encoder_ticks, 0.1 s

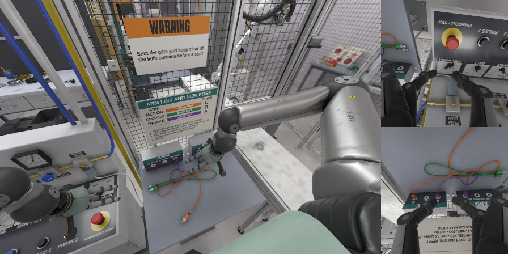R joints 104 57 -116 135 -69 -24 74, 450 -247 1085, 34 0 -94, 0 100 -1, 29, tips 0 -24 145, 23 98 133, 0 22 147, -23 98 133. L joints 103 58 -115 134 -69 -24 73, 451 254 1080, 34 0 -94, 0 100 0, 30, tips 0 25 145, 23 -101 131, 0 -23 147, -23 -99 132. Torso joints 906. Base. Head -22 42. Camera 132 -27 1639, 69 -28 -67, -38 -93 0
3231,2702,729,3583,1260,1776,2886,29,0,-24,145,23,98,133,0,22,147,-23,98,133,3218,2705,735,3577,1261,1773,2880,30,0,25,145,23,-101,131,0,-23,147,-23,-99,132,906,0,0,2048,1796,2526

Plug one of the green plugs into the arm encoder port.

3225,2700,731,3581,1271,1774,2865,28,0,-24,145,23,103,129,0,22,147,-23,103,129,3218,2708,734,3577,1262,1773,2877,30,0,25,145,23,-103,129,0,-22,146,-23,-103,128,906,0,0,2047,1797,2526
